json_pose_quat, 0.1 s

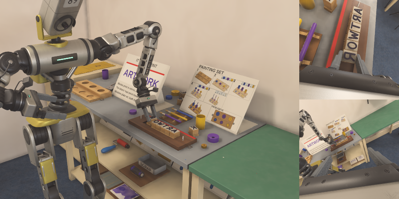R 388 -172 1141, 10 92 -38, 97 -18 -18, 110. L 200 419 852, 59 -7 -81, 0 -100 9, 39. Base. Camera 1381 -580 1579, -71 59 -37, 64 77 0
{"right": {"position": [0.388, -0.172, 1.141], "rotation": [0.411, -0.670, -0.493, -0.374], "gripper": 0.110}, "left": {"position": [0.200, 0.419, 0.852], "rotation": [0.043, 0.950, 0.016, 0.309], "gripper": 0.039}, "base": [0.000, 0.000, 0.000]}

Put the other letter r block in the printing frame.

{"left": {"position": [0.201, 0.419, 0.849], "rotation": [0.024, 0.951, 0.010, 0.309], "gripper": 0.029}}
